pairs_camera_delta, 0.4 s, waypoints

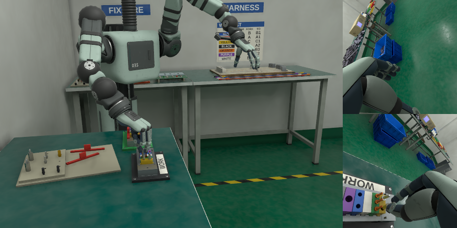R -80 100 898, 10 96 24, 88 2 -47, 0, tips 13 30 105, 13 47 106, 5 37 60, -8 34 54. L 315 -207 1351, 3 96 28, -66 -19 73, 81, tips 13 10 103, 18 -89 104, 3 -89 105, -11 -90 102. Base. Camera 416, -3 -96 -27

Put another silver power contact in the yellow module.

R: position x=+0 y=+4 z=+1 grip=+1 thumb thumb_x=+0 thumb_y=+2 thumb_z=+0 index index_x=+0 index_y=-2 index_z=-1 middle middle_x=+0 middle_y=+0 middle_z=+1 ring ring_x=+0 ring_y=+0 ring_z=+0 | L: position x=+0 y=+0 z=+0 rotation rx=-0.1 ry=+0.0 rz=+0.0 | base forward=+0 left=+0 turn_left=+0.0
